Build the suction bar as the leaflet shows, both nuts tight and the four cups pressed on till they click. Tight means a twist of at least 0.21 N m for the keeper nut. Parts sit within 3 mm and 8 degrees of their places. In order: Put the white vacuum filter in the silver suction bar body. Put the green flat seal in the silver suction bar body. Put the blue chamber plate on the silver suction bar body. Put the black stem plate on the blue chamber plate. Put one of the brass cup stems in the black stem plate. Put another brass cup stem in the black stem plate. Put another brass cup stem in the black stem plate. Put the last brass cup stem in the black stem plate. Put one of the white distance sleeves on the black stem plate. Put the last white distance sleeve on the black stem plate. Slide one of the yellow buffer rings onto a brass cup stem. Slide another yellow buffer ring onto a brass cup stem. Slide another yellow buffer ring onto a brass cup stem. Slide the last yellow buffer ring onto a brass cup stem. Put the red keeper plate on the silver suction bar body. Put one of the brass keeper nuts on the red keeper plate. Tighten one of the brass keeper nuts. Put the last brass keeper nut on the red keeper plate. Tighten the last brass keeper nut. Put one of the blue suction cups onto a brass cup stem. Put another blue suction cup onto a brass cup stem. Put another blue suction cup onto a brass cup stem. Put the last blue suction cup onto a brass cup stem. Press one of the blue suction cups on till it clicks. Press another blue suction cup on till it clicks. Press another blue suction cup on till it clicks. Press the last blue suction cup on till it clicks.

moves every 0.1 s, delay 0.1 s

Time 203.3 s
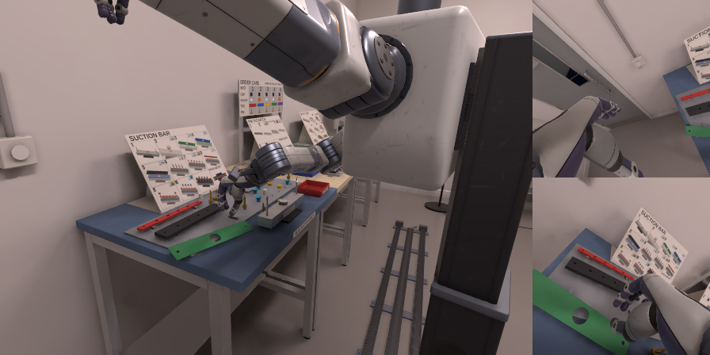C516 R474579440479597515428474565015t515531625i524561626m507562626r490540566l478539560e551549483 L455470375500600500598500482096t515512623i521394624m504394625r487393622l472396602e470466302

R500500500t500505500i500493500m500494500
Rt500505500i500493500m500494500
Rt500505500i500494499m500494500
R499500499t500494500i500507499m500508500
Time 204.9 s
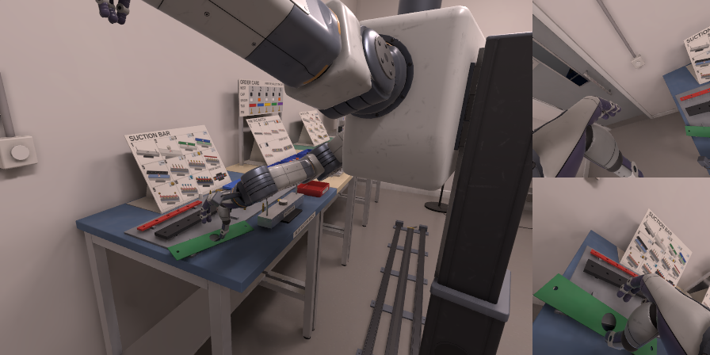C516 R465588431476595519431470566059t515510625i524584626m507583626r490540566l478539560e546551472 L455470376500600500598500482096t515512623i521394624m504394625r487393622l472396602e470466302

R501511500499500501500
R502514500
R501512500
R500512500
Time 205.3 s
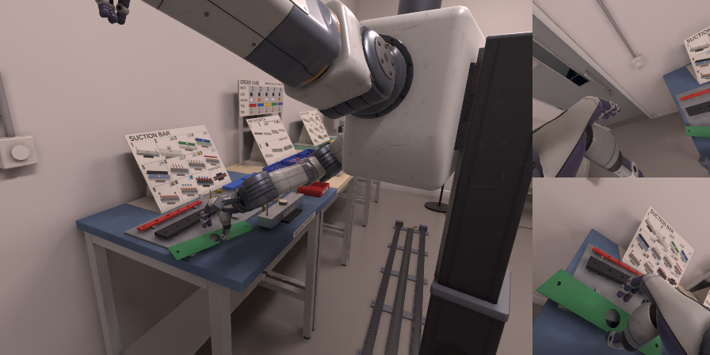C516 R465592431475595518432470566059t515510625i524584626m507583626r490540566l478539560e547552471 L455470376500600500598500482096t515512623i521394624m504394625r487393622l472396602e470466302

R500511500
R500507500
hold
hold
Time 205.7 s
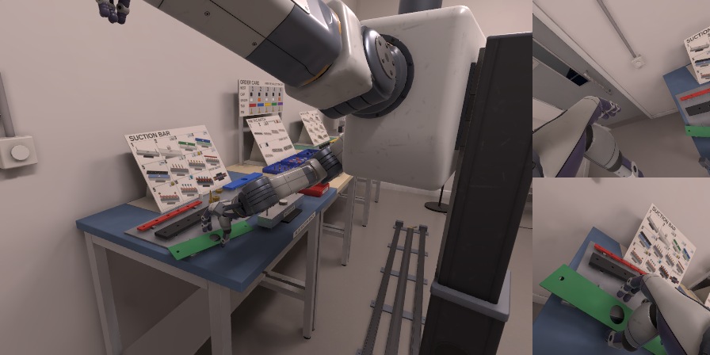C516 R465595431475595517431470566057t515511625i524584626m507583626r490540566l478539560e548554471 L455469375500600500598500482096t515512623i521394624m504394625r487393622l472396602e470466302

Rt500505500i500495500m500495500
hold
Ri500495500m500494500
R500503501501500500500t500504500i500495500m500494500
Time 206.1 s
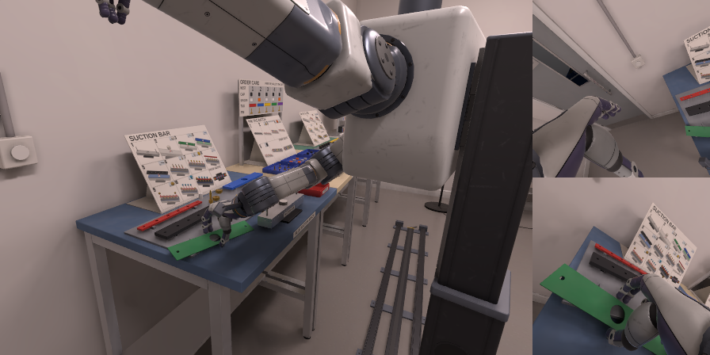C516 R465595431475595517431470566049t515515624i524579626m507579626r490540566l478539560e548554470 L455470375500600500598500482096t515512623i521394624m504394625r487393622l472396602e470466302

R500502501t500504500i500495500m500494500
Rt500499500i500494500m500500499
Rt500503500i500498500m500497499r500500499
Rt500508499i499497499m499495498r500501498l501500498
Rr500500497
Rt500508499i499496499r500500497l501500497
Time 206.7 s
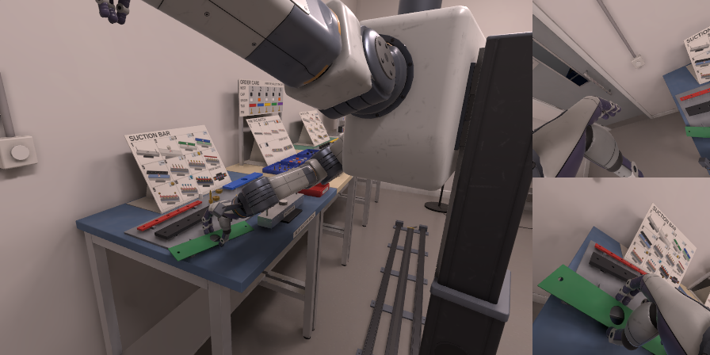C516 R465595431475595518431470566044t515516624i524576626m506576625r490540565l479539559e548554470 L455470376500600500598500482096t515512623i521394624m504394625r487393622l472396602e470466302

hold
Rm500496500r499501498l500501498
hold
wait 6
R500490502
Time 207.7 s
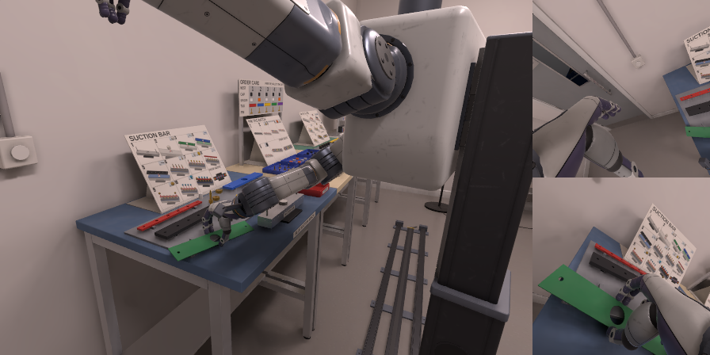C516 R465595431475595518431470566044t515517624i523575625m506576626r490541562l479540556e548554470 L455470375500600500598500482096t515512623i521394624m504394625r487393622l472396602e470466302

R502478504e496492509
R510468512499498498500t500506499i500496500m500495499r500500499e501489522
R521466521498497496500t500505499i500496500m500496499e510489533
R529469529497496496500t500501501i501498501m500496501r500499505l500499504e519491540
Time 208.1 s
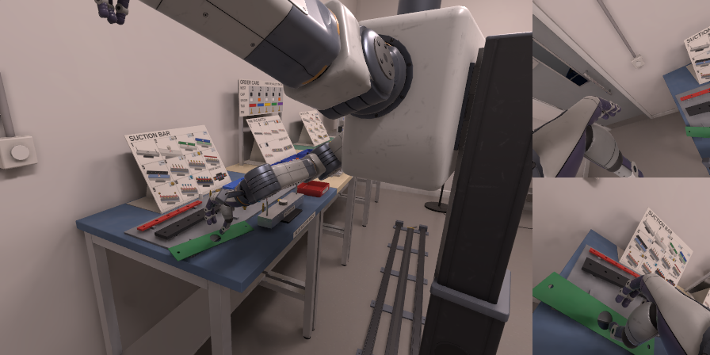C516 R468586434477596517430471565032t515524623i523571625m506570625r490541561l479540555e547551474 L455470375500600500598500482096t515512623i521394624m504394625r487393622l472396602e470466302

R522481522498497497500t500501501i500497500m500497501e516494528
R509493510t500501501i500496500m500496500r500500504
Rt500503500i500495500m500495500
Rt500504500i500496500m500495500
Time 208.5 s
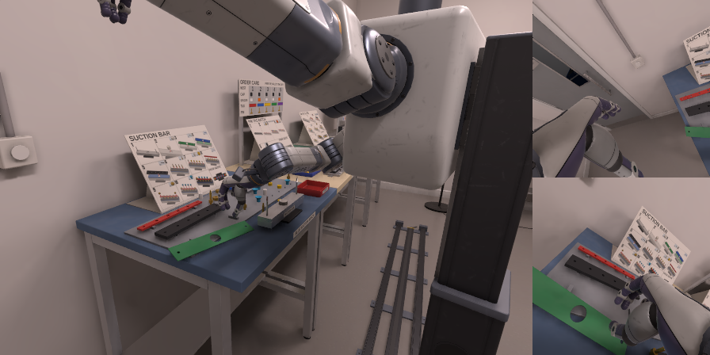C516 R475580441479597514427475563025t515526624i523567625m506566625r490540566l478539559e553549485 L455469376500600500598500482096t515512623i521394624m504394625r487393622l472396602e470466302

Rt500504500i500495500m500495500
Rt500504500i500495500m500495500
R501500501t500504500i500495500m500495500
Rt500504500i500495500m500495500
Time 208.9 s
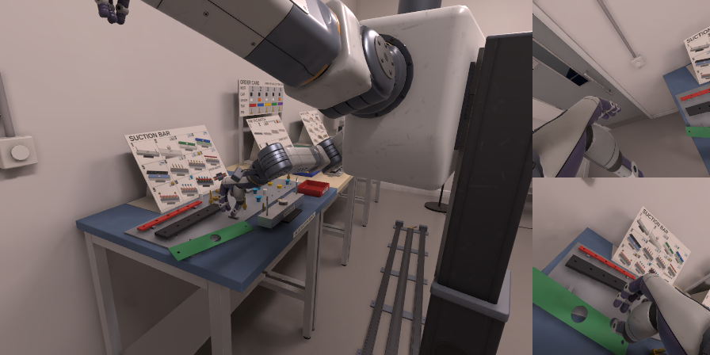C516 R475580441479597514427475563014t515531624i524561625m506559625r490540566l478539559e553549485 L455470376500600500598500482096t515512623i521394624m504394625r487393622l472396602e470466302

Rt500504500i500495500m500495500
Rt499504500i500495500m500495500
Rt499504500i500495500m500495500
Rt500504500i500495500
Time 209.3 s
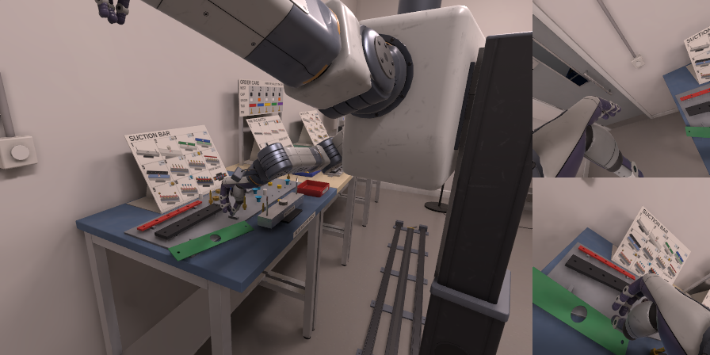C516 R475580441479597514427475563003t515535624i524555626m506553626r490540566l478539559e553549485 L455470375500600500598500482096t515512623i521394624m504394625r487393622l472396602e470466302

R498499498t500489500i500516500m500516500
R494497494500501501500t500476500i501526500m500529500
R487502486501501502500t500474500i501530500
R479514478502502502500i500518500m500518500
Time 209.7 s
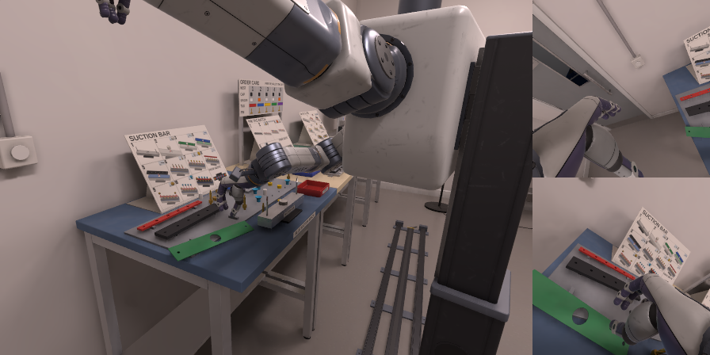C516 R473579440479597514428475564035t515522625i524572626m506572626r490540566l478539559e552549484 L455470376500600500598500482096t515512623i521394624m504394625r487393622l472396602e470466302

R478523477502503502500
R483524483502502502500i499502499e489504476
R491518490
R496508497
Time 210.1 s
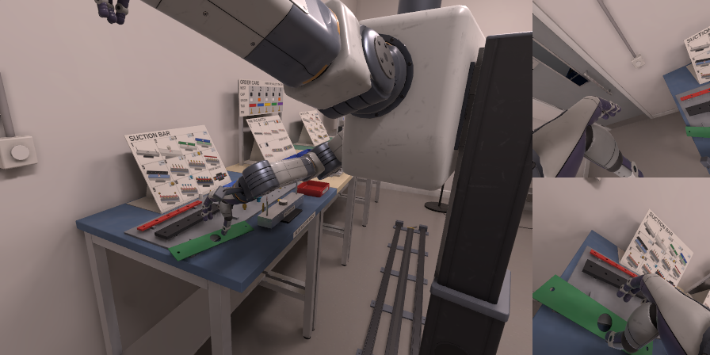C516 R466587432477596518430471565059t515510624i524584626m506584626r490540566l478539559e547551473 L455470375500600500598500482096t515512623i521394624m504394625r487393622l472396602e470466302

R500502499
R500500500
hold
R500501500
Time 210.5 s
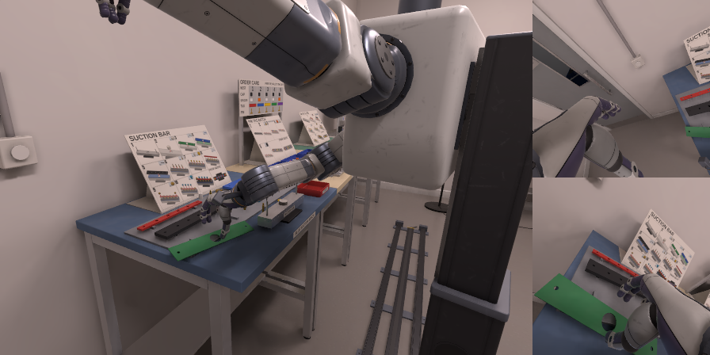C516 R465589431476596517430471565059t515510624i524584625m506584626r490540566l478539559e546551472 L455470376500600500598500482096t515512623i521394624m504394625r487393622l472396602e470466302

R501505500500501500500
R502510500
R501513500
R500512500
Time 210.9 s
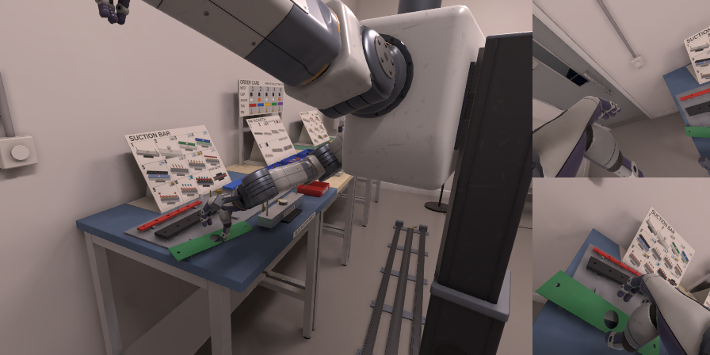C516 R466591431477596518430471566059t515510624i524584625m506584626r490540566l478539559e547552471 L455470376500600500598500482096t515512623i521394624m504394625r487393622l472396602e470466302

R500512500
R500511499
R500508500
hold
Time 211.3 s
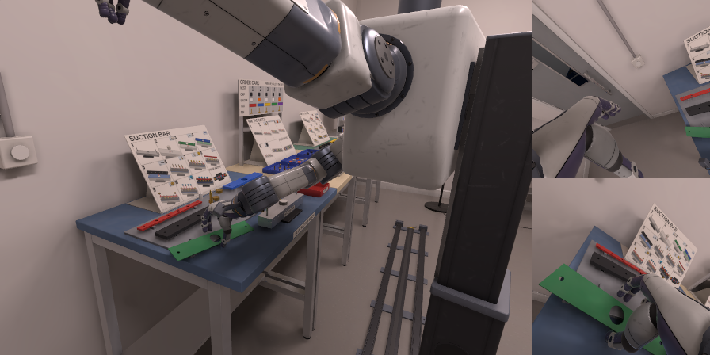C516 R466595431476596517430471566059t514510624i524584625m506584626r490540566l478539559e548553470 L455470376500600500598500482096t515512623i521394624m504394625r487393622l472396602e470466302

hold
Rt501505500i500495500m500495499
hold
Rt501505500i500495500m500495500
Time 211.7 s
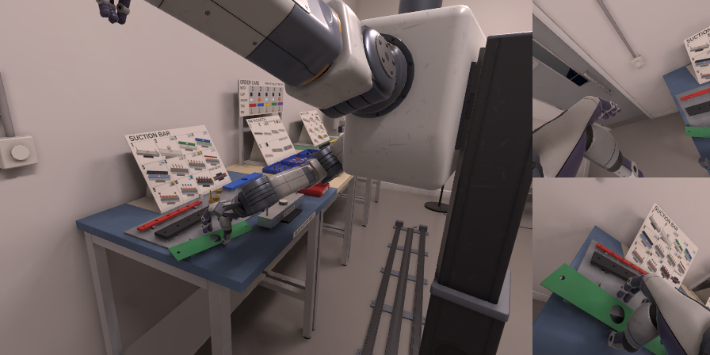C516 R466595431477596517430471566054t515512624i524582625m506581625r490540566l478539559e548553470 L455470376500600500598500482096t515512623i521394624m504394625r487393622l472396602e470466302

Rt500504500i500495500m500495500
Rt500504500i500495500
Ri500495500m500498500
Ri500499500
Rt500507499i500498499m500497499r500500498l501500498
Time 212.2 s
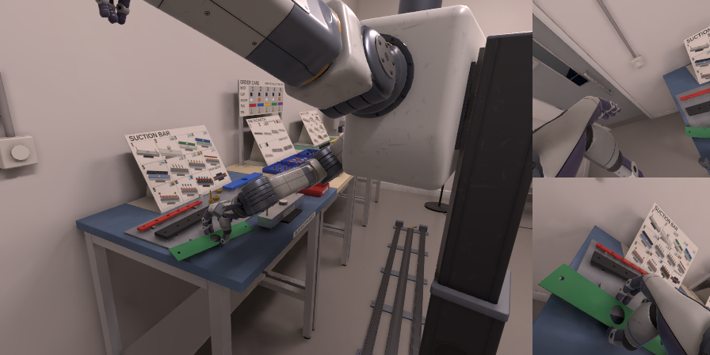C516 R466596431477596517430471566046t515516624i524576625m506577625r490540566l478539559e548553470 L455470375500600500598500482096t515512623i521394624m504394625r487393622l472396602e470466302

Rr500500497
R500502501i499496500m500496499r500500497l501500497
Rr500501497
Rl500501498
hold
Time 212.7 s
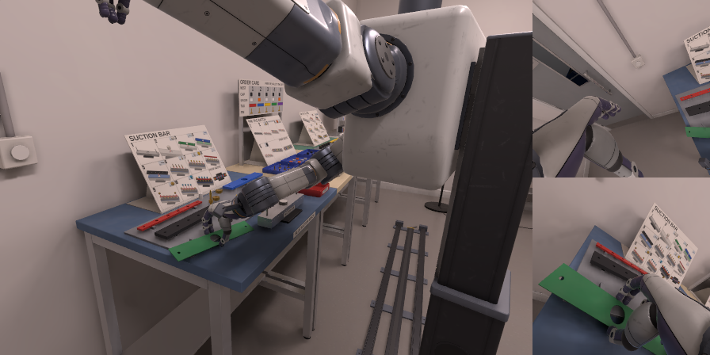C516 R466596431476596517430471566044t515517624i523577625m506577625r490540562l479539556e548553470 L455470375500600500598500482096t515512623i521394624m504394625r487393622l472396602e470466302

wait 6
R500490501
R502478503e496492508
R509465510499499499500t500506500i500496500m500496500e499489520
R518463519498497497500t500506500i500496500m500496500r500500499e507489530
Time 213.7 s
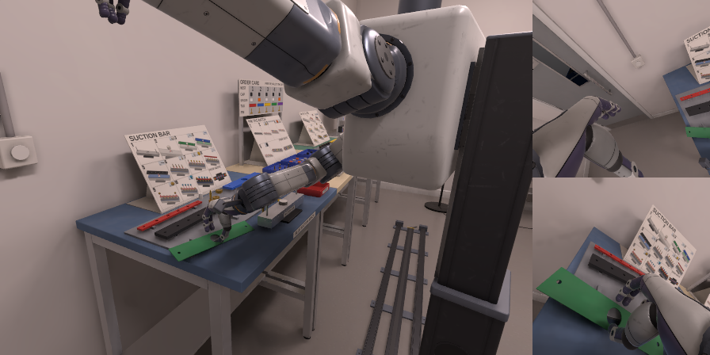C516 R466592431476596518430471566037t515522623i523573625m506574624r490541562l479540555e547552472 L455470376500600500598500482096t515512623i521394624m504394625r487393622l472396602e470466302

R526466527497496496500t500501501i501496500m500497501r500499504l500499504e516491537
R521480521t500501501i501495500m500496501e514494527 L501499501
Rt500501501i500495500m500496501
Rt500503500i500495500m500495500
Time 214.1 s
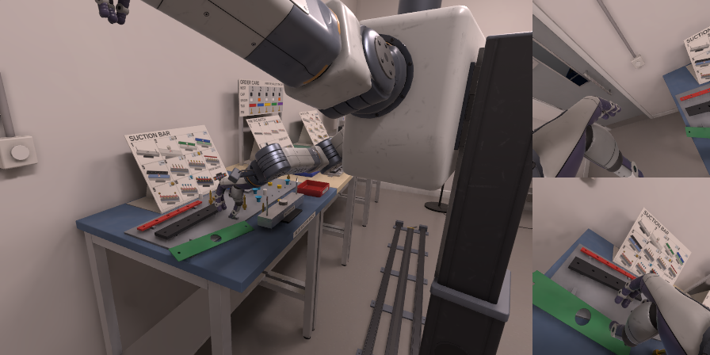C516 R474579440479597514427475564029t515525624i524569625m506570625r490540565l478539558e552549484 L455470376500600500598500482096t515512623i521394624m504394625r487393622l472396602e470466302

Rt500504500i500495500m500494500r500500501
R500500499t500504500i500495500m500494500
Rt500504500i500495500m500495500
Rt500504500i500495500m500494500
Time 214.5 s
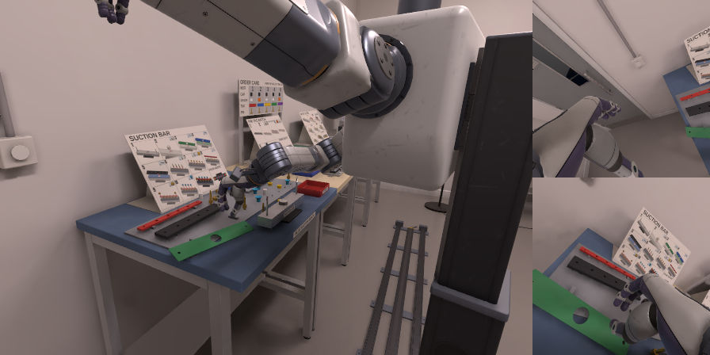C516 R474579440480597514427476564019t515529624i524562625m506563626r490540566l478539559e552549484 L455470375500600500598500482096t515512623i521394624m504394625r487393622l472396602e470466302

R500500501t500504500i500495500m500494500
Rt500504500i500495500m500494500
Rt500504500i500494500m500494500
Rt500504500i500494500m500495500
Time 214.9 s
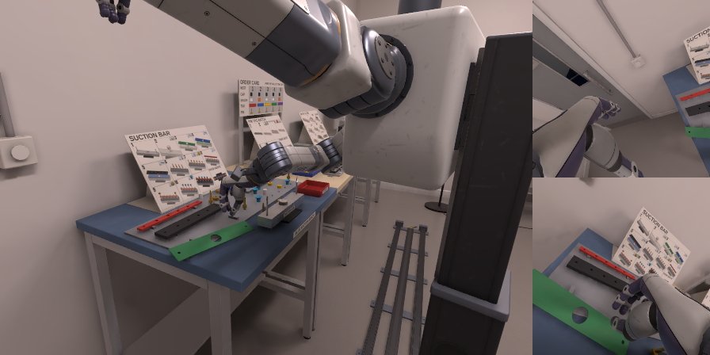C516 R475579440480597514427476564007t515533624i524556626m506555626r490540566l478539559e552549484 L455469376500600500598500482096t515512623i521394624m504394625r487393622l472396602e470466302

R500500500t499497500i500502500m500506500
R496499496500500501500t499484500i500520499m500521499
R491498491501501501500t500474500i502530500m500528500
R484507483502502502500i500524500m500521500
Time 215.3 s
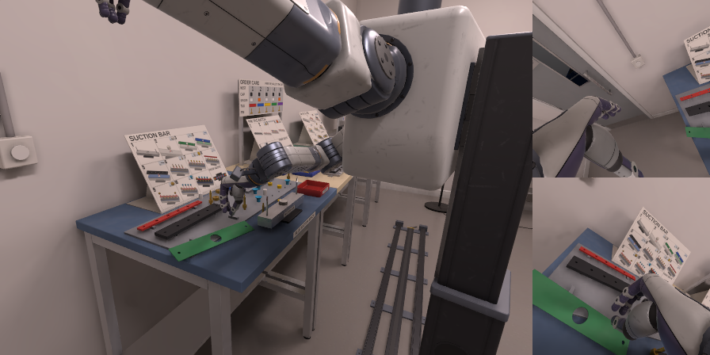C516 R474579440479597514427475564013t515531625i524557626m506560626r490540566l478539559e551549484 L455469376500600500598500482096t515512623i521394624m504394625r487393622l472396602e470466302

R478519478502502503500i499514500m500513500
R481526481502501502500
R488524488501501501500e494504484
R495515496
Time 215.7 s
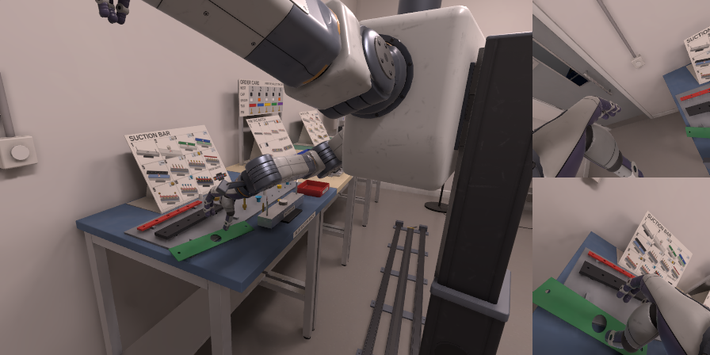C516 R467585432477596517429472565057t515510624i524583626m506583626r490540566l478539559e547550474 L455470375500600500598500482096t515512623i521394624m504394625r487393622l472396602e470466302

R499506499500500501500
hold
hold
hold
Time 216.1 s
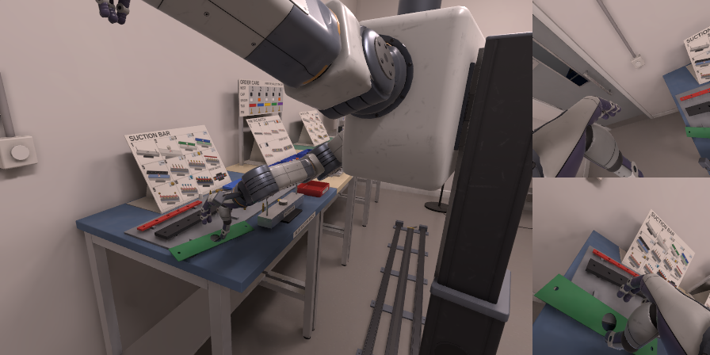C516 R466589431476596517430471565059t515510624i524583626m506583626r490540566l478539559e546551472 L455469376500600500598500482096t515512623i521394624m504394625r487393622l472396602e470466302

R501508500
R501516501
R502520501
R501517500
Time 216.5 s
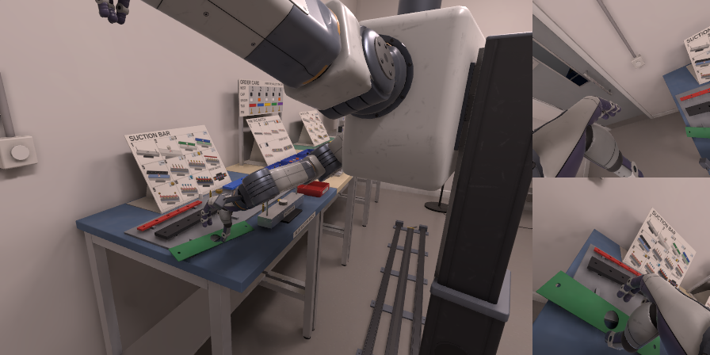C516 R466592431476596517430471565059t515510624i524583626m506583625r490540566l478539559e547552472 L455470376500600500598500482096t515512623i521394624m504394625r487393622l472396602e470466302

R500510500
R500504500
Rt500506500i500496500m500495500
hold
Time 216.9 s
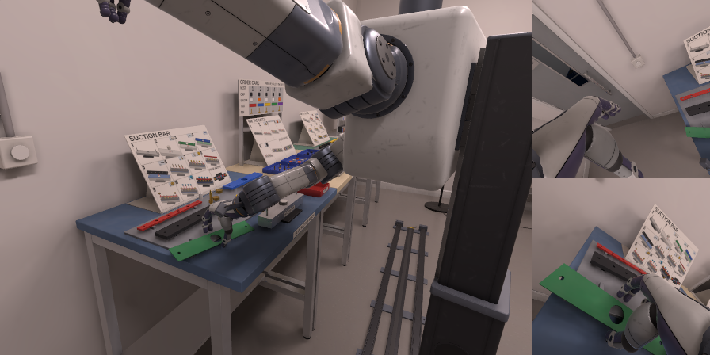C516 R466595431476596517430471565057t515511624i524583626m506583625r490540566l478539559e548553471 L456469375500600500598500482096t515512623i521394624m504394625r487393622l472396602e470466302

Ri500496500m500495500
Rt500504501i500495500m500495500
Rt500504501i500495500m500495500
Rt500499500i500494500m500500499
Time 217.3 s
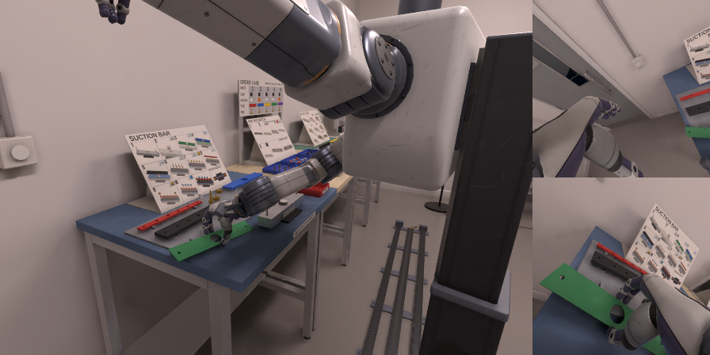C516 R466596431476596517429471565047t515516624i524579626m506578626r490540566l478539559e548553471 L455470376500600500598500482096t515512623i521394624m504394625r487393622l472396602e470466302

Rt500503499i500498499m500498499
Rt500507499i500497499m500496499r500501498l501500499
Rt500508499r500500497l501500498
Rr500500497l500500497
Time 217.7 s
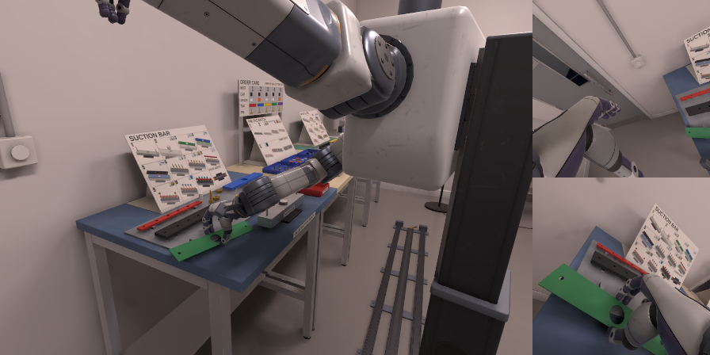C516 R466596431476596517430471565044t515517624i524576625m506576625r490540565l479539559e548553471 L455469376500600500598500482096t515512623i521394624m504394625r487393622l472396602e470466302

Ri499496499r500500497
Rm500496499l500501498
Rr500501498
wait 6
R500491501
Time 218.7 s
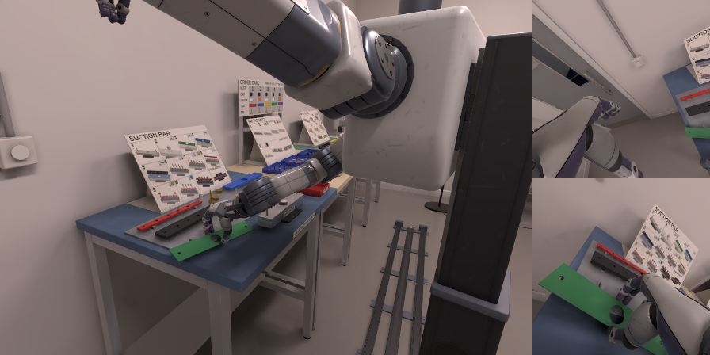C516 R466596431476596517430471565043t515518624i523576625m506576625r490541561l479540555e548553471 L455469376500600500598500482096t515512623i521394624m504394625r487393622l472396602e470466302

R501478502e495492506
R506465507499500499500t500506499i500497500m500497499e496488515
R513459514499498498500t500505499i500497500m500497500
R523464523498497496500t500501501i501498501m500497501r500499505l500499504
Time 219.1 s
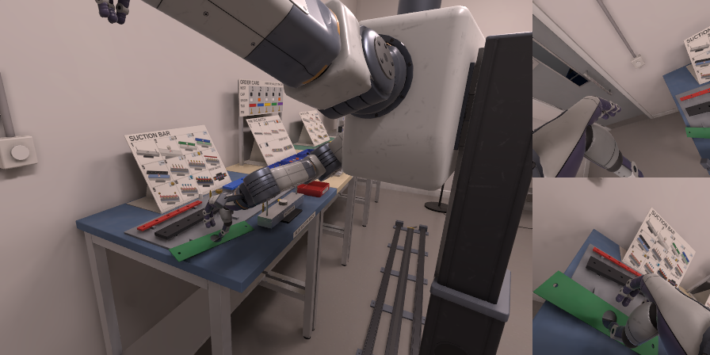C516 R467588432477596517429471565034t515524623i523572624m506572624r490541561l479540555e547551474 L455470376500600500598500482096t515512623i521394624m504394625r487393622l472396602e470466302

R519480519t500501501i501498501
R509494510499499498500i500497501m500497501
Rt500503500i500495500m500496500
Rt500503500i500495500m500495500
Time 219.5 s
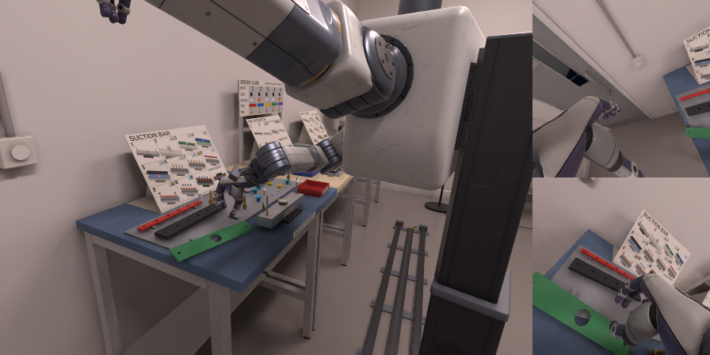C516 R474578439479597514427475563029t515526624i524570625m506569625r490540566l478539559e551549483 L455469376500600500598500482096t515512623i521394624m504394625r487393622l472396602e470466302

Rt500504500i500494500m500495500
Ri500495500m500495500
Rt500503500i500494500m500495500
Rt500503500i500494500m500495500
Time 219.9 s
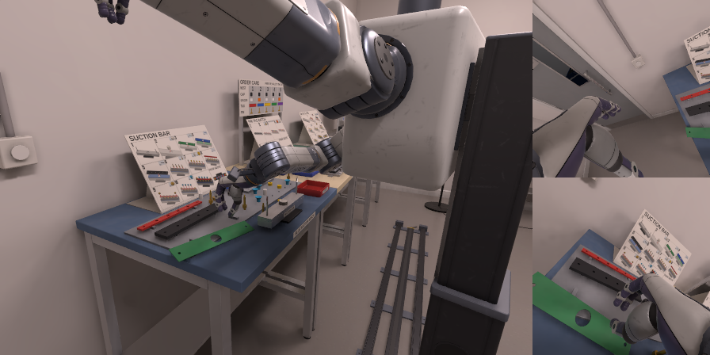C516 R473579438480597514426475563018t515530624i524563626m506563625r490540566l478539559e550549483 L455470375500600500598500482096t515512623i521394624m504394625r487393622l472396602e470466302

Rt500503500i500494500m500495500
Rt500504500i500494500m500495500
Rt500504500i500494500m500495500
Rt500504500i500495500m500495500
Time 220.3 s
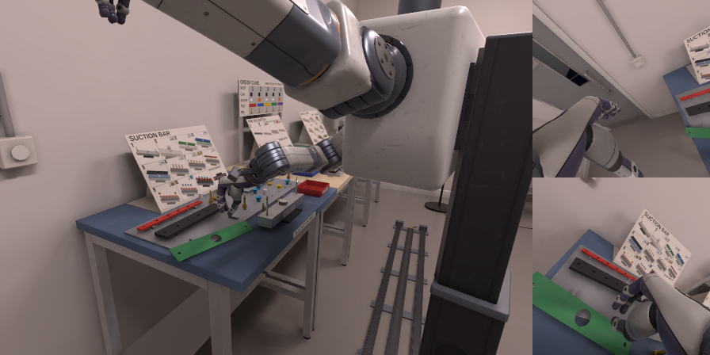C516 R473579438480597514426475563008t515533624i524556626m506557625r490540566l478539559e550549483 L455470376500600500598500482096t515512623i521394624m504394625r487393622l472396602e470466302

Rt500504500m500495500
R499499499t500493500i500510499m500511500
R494498495499500498500t499480500i500524500m500522500
R488500491498501496500t500472500i500531500m500528500
